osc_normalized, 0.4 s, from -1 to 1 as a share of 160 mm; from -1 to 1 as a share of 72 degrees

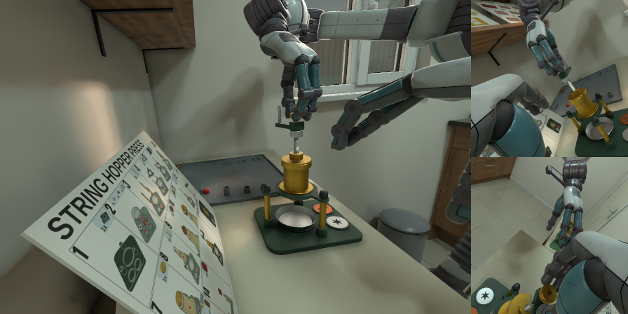R 597 -31 292, 2 0 -100, -20 98 -1, 29, tips 21 33 153, 34 83 155, 9 82 154. L 536 191 235, 26 -36 -90, -51 73 -45, 119, tips 21 14 152, 30 -130 154, 6 -130 154. Base. Camera 742 435 344, -1 -95 -30, -100 4 -7

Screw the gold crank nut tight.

[-0.005, 0.003, -0.002, -0.002, 0.005, 0.098, 0.51, 0.000, 0.000, 0.000, 0.000, 0.000, 0.000, 0.000, 0.000, 0.000, 0.000, 0.000, 0.000, 0.000, 0.000, 0.000, -1.00, 0.000, 0.000, 0.000, 0.000, 0.000, 0.000, 0.000, 0.000, 0.000, 0.000, 0.000, 0.000]
